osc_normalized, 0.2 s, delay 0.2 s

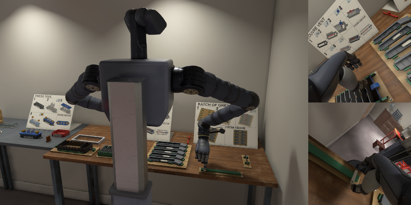R 273 -289 43, 0 0 -100, -100 -3 0, 36, tips 15 11 125, 15 81 125, 6 43 74, -10 40 66, -21 39 59. L 380 150 123, 0 0 -100, -100 4 0, 44, tips 15 -18 124, 21 -76 125, 4 -76 125, -13 -77 122, -28 -79 109. Base. Camera -929 -317 705, 94 24 -25, 25 -97 -2

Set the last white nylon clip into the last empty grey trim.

[0.000, 0.005, -0.065, 0.000, 0.000, 0.000, 0.26, 0.000, 0.000, 0.000, 0.000, 0.000, 0.000, 0.000, 0.000, 0.000, 0.000, 0.000, 0.000, 0.000, 0.000, 0.000, 0.000, 0.000, 0.000, 0.000, 0.000, 0.000, 0.08, 0.000, 0.000, 0.000, 0.000, 0.000, 0.000, 0.000, 0.000, 0.000, 0.000, 0.000, 0.000, 0.000, 0.000, 0.000, 0.000, 0.000, 0.000]
